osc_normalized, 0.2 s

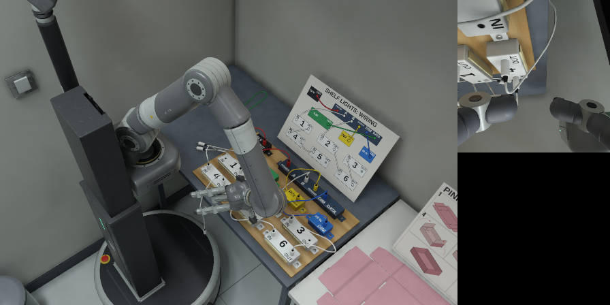R 218 -256 942, 1 77 -64, -99 11 13, 30, tips 0 -28 158, 30 124 157, 0 26 160, -30 125 157. Base. Camera -321 -952 2187, 40 50 -76, 78 -63 0

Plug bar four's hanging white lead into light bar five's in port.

[-0.100, 0.061, -0.126, -0.163, 0.072, -0.129, 0.60, 0.000, 0.000, 0.000, 0.000, 0.000, 0.000, 0.000, 0.000, 0.000, 0.000, 0.000, 0.000, 0.000, 0.000, 0.000]
